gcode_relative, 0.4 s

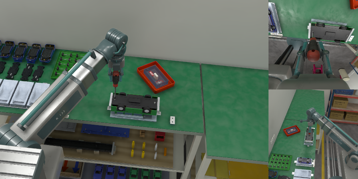R 494 -300 230, 0 0 -100, 17 -99 0, 28. Base. Camera -562 -425 1337, 67 2 -74, 9 -99 5

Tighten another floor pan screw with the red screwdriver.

G91 G1 X-0.8 Y-1.0 Z-0.1 A0.0 B-0.1 C-19.6 S23.1
